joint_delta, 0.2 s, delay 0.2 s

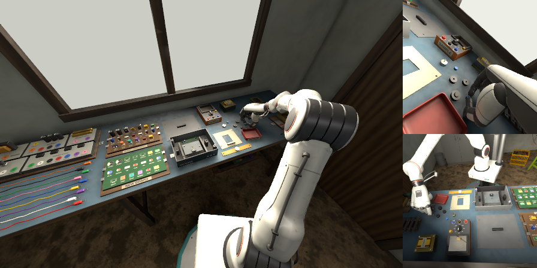R joints 19 30 89 35 55 -103, 729 -86 5, 8 5 -100, 79 61 9, 0, tips 24 53 155, 26 80 157, 9 64 89, -14 61 79, -31 59 72. Torso joints 338. Base. Head 4 45. Camera 23 162 606, 70 5 -71, 8 -100 0

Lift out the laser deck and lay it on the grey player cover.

R500497495492507507507t500493500i499507500m500499508r501495505l501496504 B500500500 E500500
